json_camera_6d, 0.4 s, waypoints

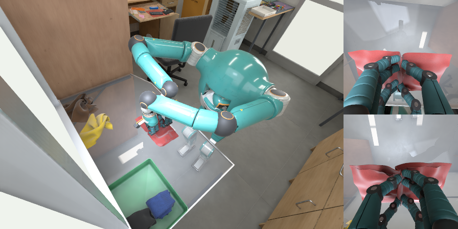R -50 44 875, -17 64 75, 66 64 -40, 0, tips 0 -6 146, 12 11 146, -12 8 148. L -107 77 840, -6 58 82, -65 -64 40, 0, tips 0 9 146, 12 -9 146, -12 -7 147. Base. Camera 1574, 12 -61 -78
{"right": {"position": [-0.050, 0.044, 0.875], "rotation": [0.730, -0.424, 0.536, 0.661, 0.638, -0.395], "gripper": 0.000, "thumb": [0.000, -0.006, 0.146], "index": [0.012, 0.011, 0.146], "middle": [-0.012, 0.008, 0.148]}, "left": {"position": [-0.107, 0.077, 0.840], "rotation": [-0.756, 0.507, -0.415, -0.652, -0.642, 0.404], "gripper": 0.000, "thumb": [0.000, 0.009, 0.146], "index": [0.012, -0.009, 0.146], "middle": [-0.012, -0.007, 0.147]}, "base": [0.000, 0.000, 0.000]}

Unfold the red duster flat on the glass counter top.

{"right": {"position": [-0.047, 0.034, 0.864], "rotation": [0.730, -0.427, 0.533, 0.661, 0.639, -0.394], "gripper": 0.000, "thumb": [0.000, 0.021, 0.131], "index": [0.012, -0.008, 0.138], "middle": [-0.012, -0.014, 0.136]}, "left": {"position": [-0.105, 0.069, 0.827], "rotation": [-0.756, 0.506, -0.415, -0.652, -0.641, 0.404], "gripper": 0.000, "thumb": [0.000, -0.017, 0.131], "index": [0.012, 0.009, 0.138], "middle": [-0.012, 0.012, 0.137]}, "base": [0.000, 0.000, 0.000]}
